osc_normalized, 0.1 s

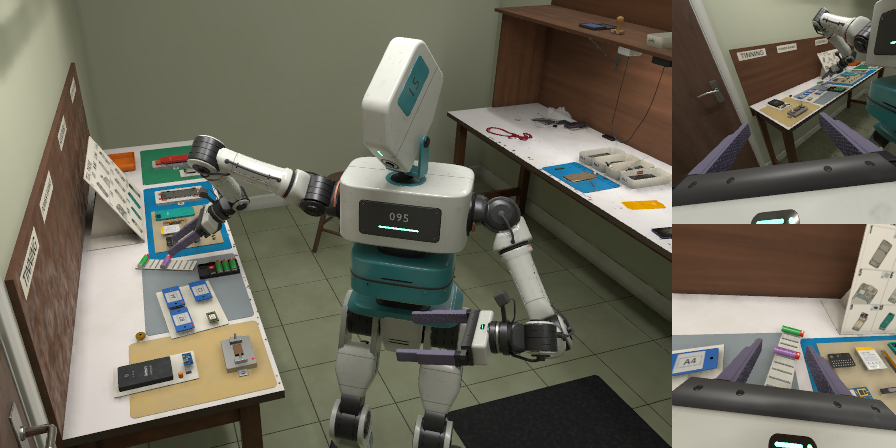R 3 -733 87, 28 -76 -58, -94 -35 0, 80. L 447 85 234, -6 -97 -22, -100 7 -3, 128. Base. Camera 1460 212 1035, -85 -24 -47, -27 96 -1

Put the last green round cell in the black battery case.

[0.019, -0.142, -0.010, -0.019, -0.010, -0.058, -0.25, 0.000, 0.000, 0.000, 0.000, 0.000, 0.000, -1.00, 0.000, 0.000, 0.000]
